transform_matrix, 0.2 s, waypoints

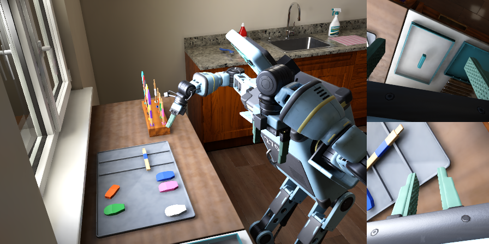R 399 -522 111, 55 5 -83, -47 -80 -37, 27. L 353 238 386, 0 0 -100, 0 100 0, 110. Base. Camera 856 883 903, -32 -83 -47, -92 38 -6
right matrix: 0.685 -0.473 0.555 0.399 -0.596 -0.801 0.052 -0.522 0.419 -0.367 -0.831 0.111; gripper: 0.027
left matrix: -1.000 0.000 0.002 0.353 0.000 1.000 0.001 0.238 -0.002 0.001 -1.000 0.386; gripper: 0.110
base: 0.000 0.000 0.000

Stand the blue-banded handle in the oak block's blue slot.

right matrix: 0.619 -0.638 0.459 0.432 -0.760 -0.634 0.143 -0.493 0.200 -0.437 -0.877 0.109
left matrix: -1.000 0.000 0.001 0.353 0.000 1.000 0.001 0.238 -0.001 0.001 -1.000 0.385
